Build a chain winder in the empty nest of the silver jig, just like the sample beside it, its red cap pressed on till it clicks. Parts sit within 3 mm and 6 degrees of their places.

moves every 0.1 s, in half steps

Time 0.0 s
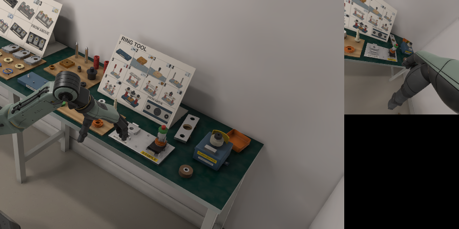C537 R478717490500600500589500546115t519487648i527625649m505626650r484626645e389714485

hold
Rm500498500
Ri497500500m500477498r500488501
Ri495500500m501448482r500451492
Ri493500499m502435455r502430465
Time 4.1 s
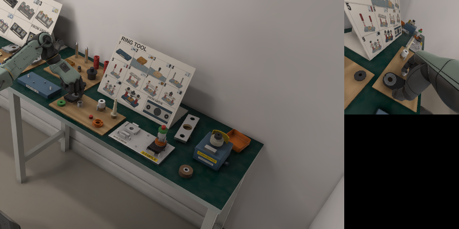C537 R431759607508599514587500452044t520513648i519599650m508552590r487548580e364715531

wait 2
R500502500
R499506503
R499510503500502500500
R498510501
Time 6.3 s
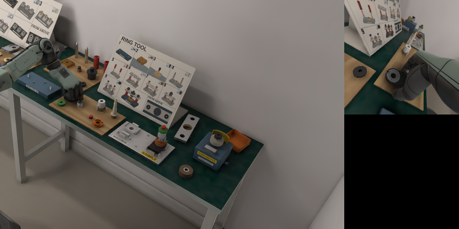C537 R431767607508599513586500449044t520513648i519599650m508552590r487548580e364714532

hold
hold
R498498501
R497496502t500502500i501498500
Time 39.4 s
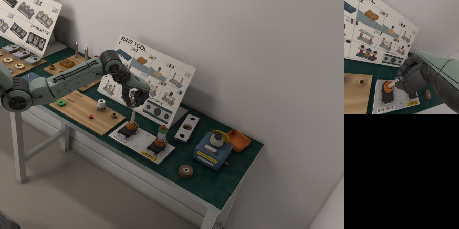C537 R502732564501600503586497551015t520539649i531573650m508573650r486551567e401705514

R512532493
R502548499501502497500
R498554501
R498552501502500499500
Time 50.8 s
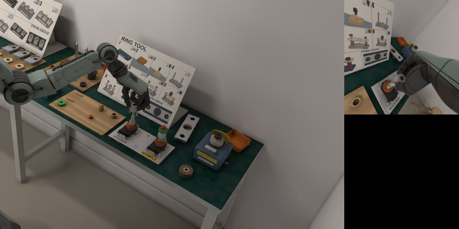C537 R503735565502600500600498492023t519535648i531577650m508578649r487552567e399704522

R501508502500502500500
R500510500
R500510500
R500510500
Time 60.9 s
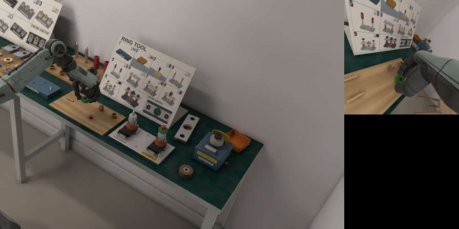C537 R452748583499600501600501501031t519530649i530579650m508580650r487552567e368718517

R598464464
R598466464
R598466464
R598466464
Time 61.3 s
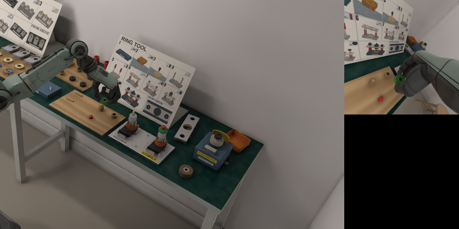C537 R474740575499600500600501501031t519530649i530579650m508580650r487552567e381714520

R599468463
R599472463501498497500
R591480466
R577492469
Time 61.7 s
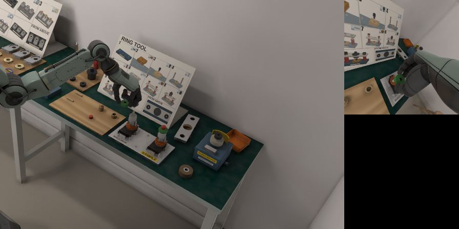C537 R495734567499600501600501502031t519530649i530579650m508580650r487552567e396707521

R555504478
R527516491
R509518499
hold
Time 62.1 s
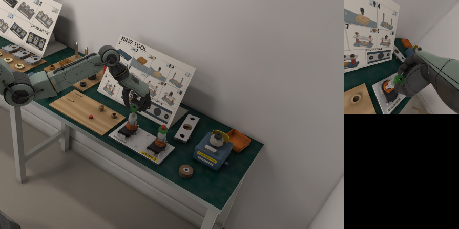C537 R503737564500600501600500502031t519530649i530579650m508580650r487552567e400704521

R500502500
hold
hold
hold
R498500501
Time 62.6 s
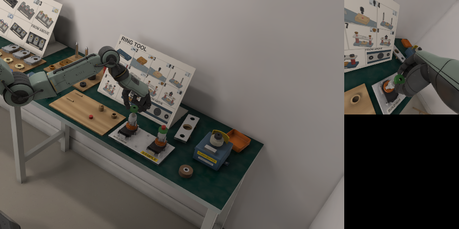C537 R503737564500600501600500502031t519530649i530579650m508580650r487552567e400704521

R498504501498502501500
R500506500498504501500
R500508500
R500510500
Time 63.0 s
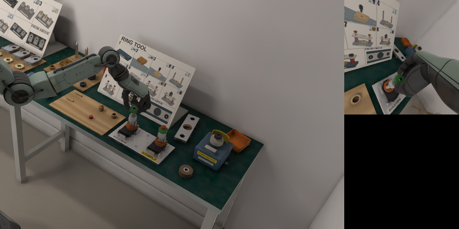C537 R503738564500600500600500500031t519530649i530579650m508580650r487552567e400704521

R500510500
R500508500
R499510498
R500510500
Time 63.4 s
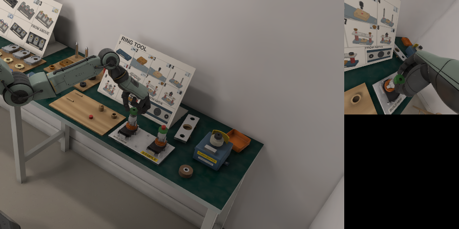C537 R503741564500600500600500500031t519530649i530579650m508580650r487552567e400705521

R500508500
R500508500
R500510500
R500510500
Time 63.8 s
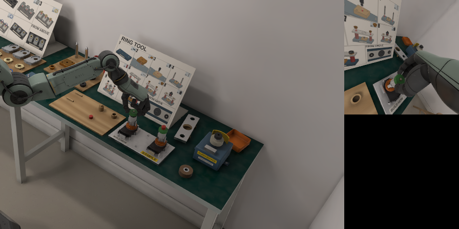C537 R503743564500600500600500500031t519530649i530579650m508580650r487552567e399705521

R500510500
R500508500t501509498i500495499m500496499
R500504500t500503500i500498500m500499500
Rt500499500i500501500m500501500
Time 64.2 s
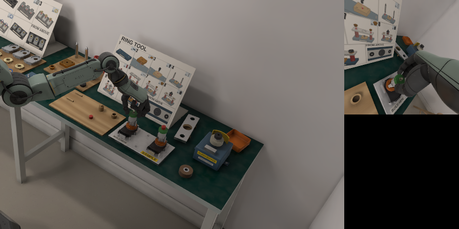C537 R503744564500600500600500500031t519529649i531579650m508580650r487552567e399705520

hold
Rt500499500i500501500m500501500
Ri500501500m500501500
Rt500497500i500503500m500503500
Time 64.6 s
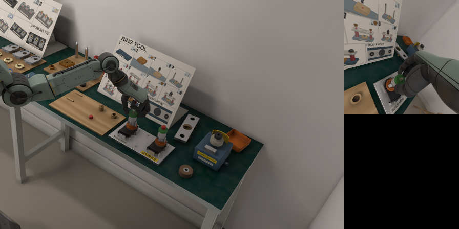C537 R503744564500600500600500500035t519527649i531581650m508582650r487552567e399705520

Rt500494500i500508500m500508500r500499503
Rt501495500m500507500r500499506
Rt501498500r500499506
Rm500501500r500499507
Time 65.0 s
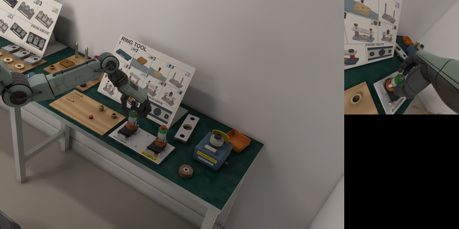C537 R503744564500600500600500500047t519523649i531589650m508589650r487550573e399705520

Rr500499506
Rr500498505
Rr500499503
hold
hold
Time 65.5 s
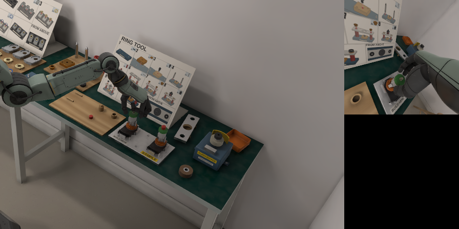C537 R503744564500600500600500500047t520523649i531589650m508589650r487549579e399705520

R500480500
R500460500500498500500t500502500i500497500m500498500
R497452499500492500500t500505500i500494500m500495500
R491460501500488500500t500505500
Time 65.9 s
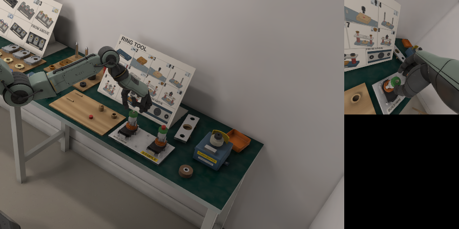C537 R503736564500600500600500504040t520526649i531585650m508586650r487549579e400704521

R472476508500486500500t500505500i500495500m500495500
R451494516498484501500t499500500i500499500m500499500
R427512523498484501500t500504499i500497499m500498499r500500499
R412526525501484502500t500501500i500499500m500499500r500500501
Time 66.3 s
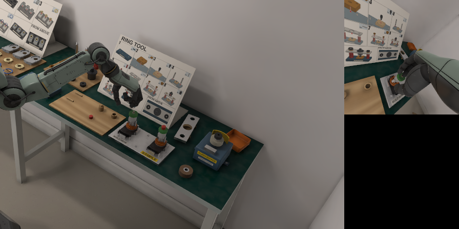C537 R490736568501600500599500516033t519530648i531581650m508583649r487549579e393709519

R405538525501482502500t500502500i500498500r500500501
R406542527500482500500t500505499i500497499m500497499r500500499
R408548526500484500500t500501500i500501500m500499500r500499500
R411550526499484503500i500501500r500499500
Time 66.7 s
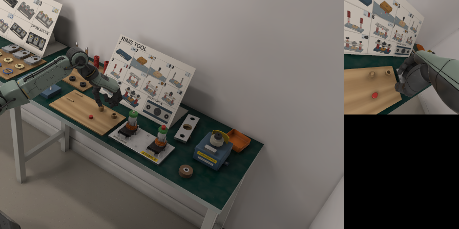C537 R470746574501600500596499528029t520533648i531580650m508581649r487548579e378717514

R418554524499484503500r500500501
R431556521501486502500
R456550513501488502500
R480536505501490502500
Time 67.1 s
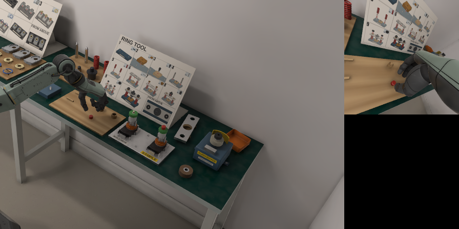C537 R457756577500600499593500538031t519531649i531581650m508581650r487548580e367720509

R494520501
hold
hold
hold
hold
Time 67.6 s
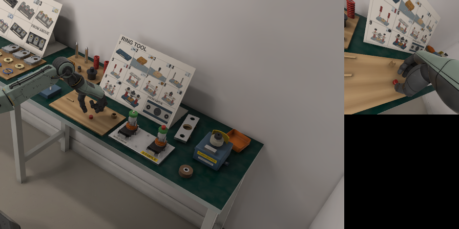C537 R457758577500600500592500539031t519531649i531581650m508581650r487548580e366721508

R502516499
R503530498
R502534499
R500530500
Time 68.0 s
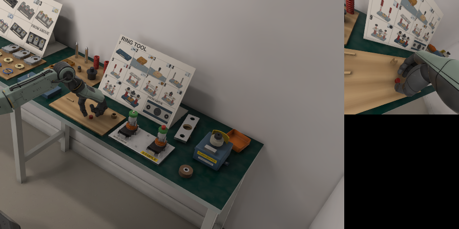C537 R457764577500600500592500539031t519531649i531581650m508581650r487548580e366721508

R499524498
R499516498
R500508500
hold
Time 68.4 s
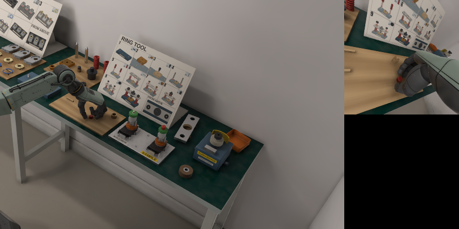C537 R457767577500600500592500539031t519531649i531581650m508581650r487548580e365721507

hold
Rt500502500i500499500m500499500
Rt500505500i500496500m500495500
hold
Rt500505500i500496500m500495500
Rt500506500i500496500m500495500
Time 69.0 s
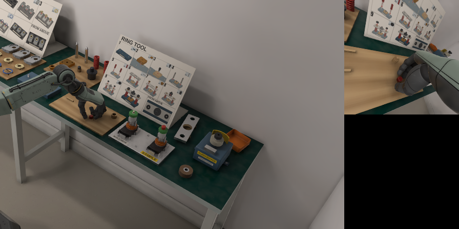C537 R457767577500600500592500539025t519532649i531577650m508576650r487548580e365721508

Ri500496500m500495500
Rt500508499i500495500m500495500
Rt500509499i500495500m500495500
Rt500509499i500495500m500495500
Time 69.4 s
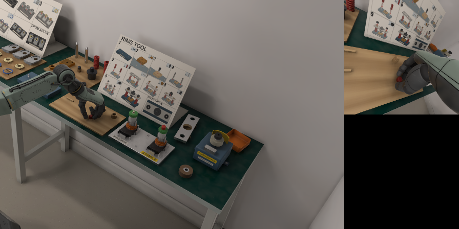C537 R457766577499600500592501539016t519536649i531571650m508570650r487548580e365721508

Rt501508499i500495500m500495500
Rt501508499i500495500m500495500
Rt501505499i500499500m500499500
Rt501512497i499497499m499497498r500500498
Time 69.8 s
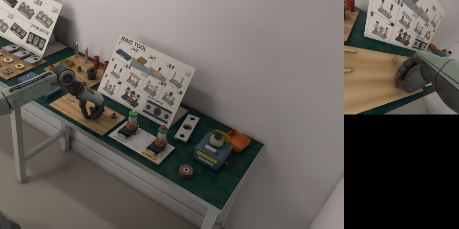C537 R457766577500600500592500539010t519538650i531568651m508566650r487548580e365721508

Rt502519494i498494497m499494496r500500496
Rt502524492i498491496m499491495
Ri498490496r500500496
Ri498489496r500500497
